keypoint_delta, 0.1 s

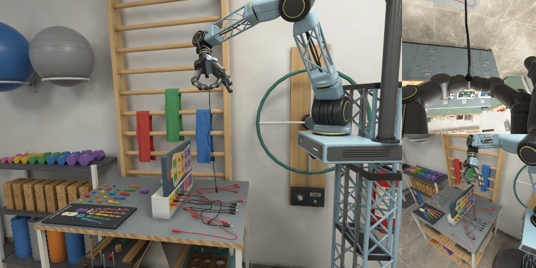R 38 -35 1155, 6 84 -53, 99 -11 -5, 4, tips 0 -15 158, 30 94 177, 0 12 161, -30 93 177. Camera 1394, -1 15 99, 100 4 0

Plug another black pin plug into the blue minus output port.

R500500500504499500496500500t500509495i500499500m500486492r500499501
